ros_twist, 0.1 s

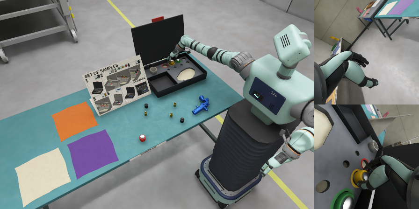R 96 -824 61, -1 -20 -98, 100 -5 0, 32, tips 13 16 104, 18 60 105, 4 62 105. L 358 270 304, 0 0 -100, -100 0 0, 50, tips 13 -8 105, 18 -71 105, 4 -71 105. Base. Camera 969 376 1180, -34 -57 -75, -85 52 0

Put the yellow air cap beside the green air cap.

right_twist: {linear: {x: -0.002, y: 0.000, z: -0.025}, angular: {x: 0.00, y: 0.00, z: 0.00}}
right_gripper: {position: 0.017}
right_thumb: {thumb_x: 0.000, thumb_y: 0.000, thumb_z: 0.000}
right_index: {index_x: 0.000, index_y: 0.000, index_z: 0.000}
right_middle: {middle_x: 0.000, middle_y: 0.000, middle_z: 0.000}
left_twist: {linear: {x: 0.000, y: 0.000, z: 0.000}, angular: {x: 0.00, y: 0.00, z: 0.00}}
left_gripper: {position: 0.050}
left_thumb: {thumb_x: 0.000, thumb_y: 0.000, thumb_z: 0.000}
left_index: {index_x: 0.000, index_y: 0.000, index_z: 0.000}
left_middle: {middle_x: 0.000, middle_y: 0.000, middle_z: 0.000}
cmd_vel: {linear: {x: 0.000, y: 0.000}, angular: {z: 0.00}}
